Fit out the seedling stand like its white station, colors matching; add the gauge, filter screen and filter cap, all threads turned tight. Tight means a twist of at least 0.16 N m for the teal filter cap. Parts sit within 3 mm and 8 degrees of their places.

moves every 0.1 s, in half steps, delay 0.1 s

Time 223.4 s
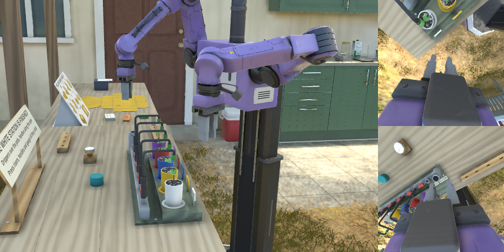C516 R436594689500600500528500596028e499486709 L507592547500600500568500573026e584523561

B503500419
B503500423
B503500427
B503500433
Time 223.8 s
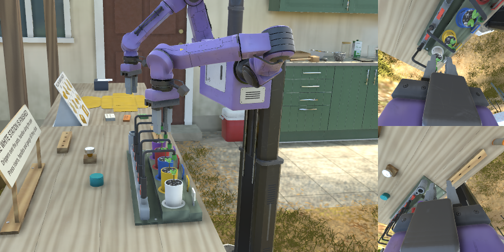C516 R439594717500600500549500587028e504486721 L475591562500600500583500556026e554523558

R500500500 B503500440
L502500500 B502500449
B501500459
B501500469
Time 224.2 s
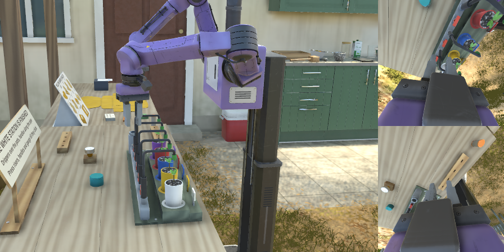C516 R444594737500600500563500578028e509486729 L454592578500600500591500541026e533523560

R502498498 L504500497 B501500479
B501500489
R499500496 L502500498 B502500490
L502500498 B506500478
